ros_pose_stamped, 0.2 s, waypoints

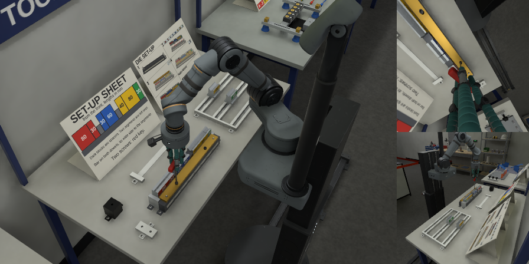R 375 224 1045, 1 -1 -100, -99 -14 -1, 27. Base. Camera -223 1033 2295, 36 -58 -73, -85 -53 0
pose: {position: {x: 0.3752, y: 0.2243, z: 1.0450}, orientation: {x: -0.753, y: 0.657, z: -0.005, w: 0.001}}
gripper: {position: 0.0267}
base: {forward: 0.0000, left: 0.0000, turn_left: 0.000}

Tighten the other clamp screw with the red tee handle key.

pose: {position: {x: 0.3749, y: 0.2256, z: 1.0410}, orientation: {x: -0.583, y: 0.812, z: 0.001, w: 0.003}}
gripper: {position: 0.0170}
